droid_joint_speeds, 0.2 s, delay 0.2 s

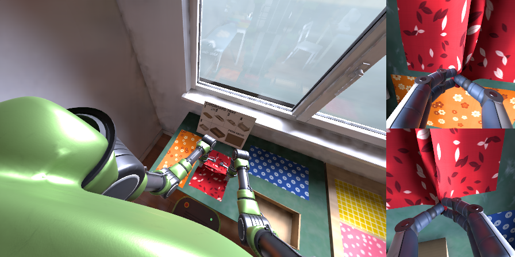R joints -20 7 76 12 -113 22, 434 -81 77, 14 0 -99, 99 -1 14, 0, tips 0 -20 142, 12 -8 142, -12 -8 142. L joints -15 5 78 8 -114 15, 437 119 77, 14 0 -99, -99 1 -14, 0, tips 0 15 142, 12 3 143, -12 3 143. Torso joints 775. Base. Camera 97 32 1010, 50 25 -83, 45 -89 0

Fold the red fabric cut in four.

[0.03, 0.14, -0.30, 0.01, 0.06, -0.04, 1.00, 0.000, 0.000, 0.000, 0.000, 0.000, 0.000, 0.000, 0.000, 0.000, 0.03, 0.14, -0.29, 0.01, 0.05, -0.04, 1.00, 0.000, 0.000, 0.000, 0.000, 0.000, 0.000, 0.000, 0.000, 0.000, 0.000, 0.000, 0.000, 0.00]
